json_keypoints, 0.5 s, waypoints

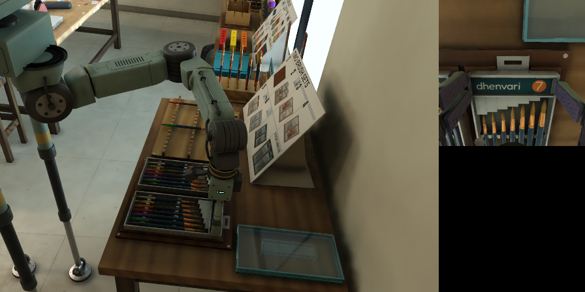R 683 -149 835, 0 0 -100, 0 -100 0, 110. Base. Camera 661 -756 1517, 1 79 -61, 99 6 10
{"arm": {"points": [683.5, -148.5, 955.1, 683.0, -83.7, 835.1, 683.2, -213.4, 835.2]}, "base": [0.0, 0.0, 0.000]}

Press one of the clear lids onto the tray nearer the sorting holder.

{"arm": {"points": [687.4, -150.0, 972.4, 687.0, -102.9, 852.4, 687.2, -197.2, 852.4]}}
